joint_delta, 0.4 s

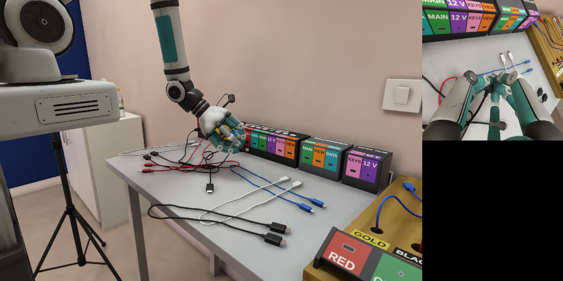R joints -8 41 130 71 -43 95, 530 -93 100, 43 -59 -69, -89 -40 -22, 12, tips 0 -12 143, 11 -4 142, 5 8 142, -7 19 145, -17 -11 144. Torso joints 807. Base. Camera -31 -608 350, 62 72 -29, 75 -66 -3

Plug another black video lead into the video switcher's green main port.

R531496518268519546501t500498501i501500501m501501500r498493498l502507498 B500500500
